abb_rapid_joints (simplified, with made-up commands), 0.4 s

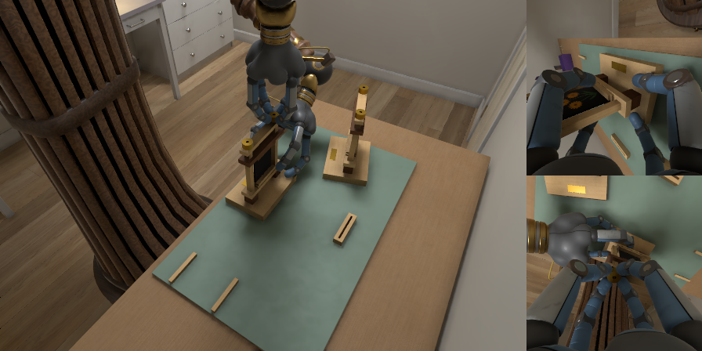R joints 15 72 -123 104 62 -65 -138, 464 50 235, 0 0 -100, -53 -85 0, 19, tips 0 -19 179, 19 0 179, 0 20 179, -20 0 179. L joints 76 21 -105 69 83 -69 -61, 461 46 77, -14 -81 -57, -63 52 -58, 89, tips 0 54 179, 54 0 178, 0 -54 179, -55 0 179. Torso joints 692. Base. Camera 714 -577 720, -29 64 -72, 92 40 -2
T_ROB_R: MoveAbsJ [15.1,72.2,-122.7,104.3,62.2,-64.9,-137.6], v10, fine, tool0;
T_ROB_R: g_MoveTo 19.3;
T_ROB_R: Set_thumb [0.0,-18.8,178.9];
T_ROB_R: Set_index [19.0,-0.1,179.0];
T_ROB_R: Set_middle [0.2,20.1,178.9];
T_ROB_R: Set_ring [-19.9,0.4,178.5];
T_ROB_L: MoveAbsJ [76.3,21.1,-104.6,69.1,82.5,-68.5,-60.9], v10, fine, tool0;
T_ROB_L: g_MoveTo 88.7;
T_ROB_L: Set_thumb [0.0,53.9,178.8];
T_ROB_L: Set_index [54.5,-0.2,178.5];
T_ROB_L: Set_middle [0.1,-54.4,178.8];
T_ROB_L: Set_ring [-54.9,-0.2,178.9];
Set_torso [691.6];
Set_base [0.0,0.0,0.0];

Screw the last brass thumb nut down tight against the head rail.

T_ROB_R: MoveAbsJ [17.3,68.9,-120.0,104.2,60.3,-68.6,-120.7], v40, fine, tool0;
T_ROB_R: g_MoveTo 4.3;
T_ROB_R: Set_thumb [0.0,-8.1,172.7];
T_ROB_R: Set_index [4.0,0.2,170.1];
T_ROB_R: Set_middle [0.1,5.2,170.1];
T_ROB_R: Set_ring [-4.8,0.4,170.5];
T_ROB_L: MoveAbsJ [74.8,20.8,-103.2,67.4,82.9,-68.6,-61.9], v20, fine, tool0;
T_ROB_L: g_MoveTo 97.4;
T_ROB_L: Set_thumb [0.0,62.4,180.3];
T_ROB_L: Set_index [54.6,-0.2,178.4];
T_ROB_L: Set_middle [0.1,-54.5,178.8];
T_ROB_L: Set_ring [-82.9,6.0,180.1];
Set_base [0.1,0.0,0.0];
